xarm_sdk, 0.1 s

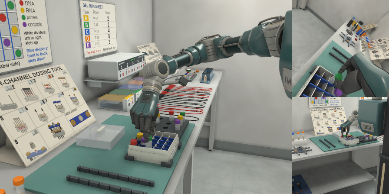R 461 -125 94, 2 5 -100, 29 95 5, 8, tips 15 31 124, 15 63 126, 6 45 63, -10 42 56, -22 42 51. Camera 420 603 439, 6 -96 -28, -100 -6 -2
arm.set_servo_cartesian([460.7, -124.8, 94.1, 176.9, 0.1, 162.8])
arm.set_gripper_position(69)
arm.move_thumb(15.5, 31.4, 124.2)
arm.move_index(15.1, 63.3, 125.7)
arm.move_middle(6.4, 45.0, 62.7)
arm.move_ring(-10.0, 42.4, 56.1)
arm.move_little(-21.6, 41.6, 51.2)

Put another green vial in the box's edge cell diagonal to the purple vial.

arm.set_servo_cartesian([461.2, -125.1, 78.6, 176.9, 0.2, 162.8])
arm.set_gripper_position(0)
arm.move_thumb(16.3, 42.8, 121.2)
arm.move_index(17.0, 51.8, 122.3)
arm.move_middle(6.4, 45.1, 62.8)
arm.move_ring(-10.2, 42.7, 55.8)
arm.move_little(-21.2, 41.5, 51.2)
